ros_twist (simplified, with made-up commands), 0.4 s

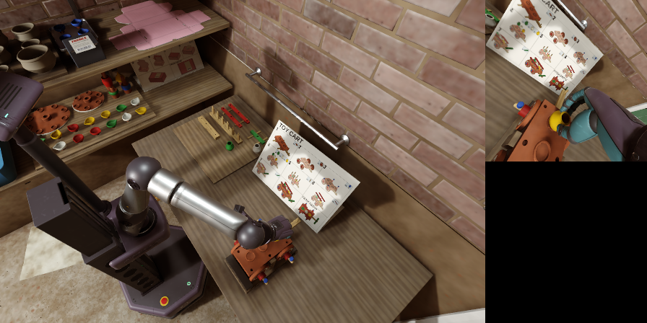R 453 -412 978, 6 -4 -100, 100 1 5, 22, tips 15 28 125, 24 64 125, 6 65 125, -10 43 56, -22 42 51. Base. Camera 169 -610 1865, 34 48 -81, 81 -58 -1

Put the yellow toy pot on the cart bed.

twist: {linear: {x: 0.000, y: 0.000, z: 0.000}, angular: {x: 0.00, y: 0.00, z: 0.00}}
gripper: {position: 0.038}
thumb: {thumb_x: -0.002, thumb_y: -0.038, thumb_z: 0.001}
index: {index_x: 0.000, index_y: 0.031, index_z: 0.001}
middle: {middle_x: 0.000, middle_y: 0.036, middle_z: 0.003}
ring: {ring_x: 0.000, ring_y: -0.003, ring_z: 0.006}
little: {little_x: -0.001, little_y: -0.002, little_z: 0.002}
cmd_vel: {linear: {x: 0.000, y: 0.000}, angular: {z: 0.000}}
